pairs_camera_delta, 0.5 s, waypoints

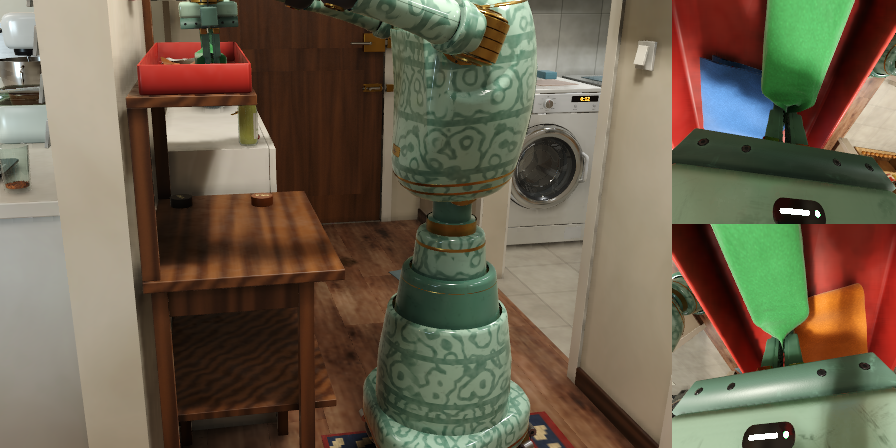R -284 -376 1593, 4 94 33, -98 11 -18, 4. L -247 -318 1417, 3 95 32, 98 -9 17, 5. Base. Camera 1324, 0 -95 -31

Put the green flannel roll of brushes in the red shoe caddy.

R: position x=-6 y=+10 z=+2 rotation rx=-0.4 ry=-0.3 rz=+0.8 grip=-1 | L: position x=-6 y=+10 z=+2 rotation rx=+0.0 ry=-0.2 rz=+0.8 grip=-1 | base forward=+0 left=+0 turn_left=+0.0
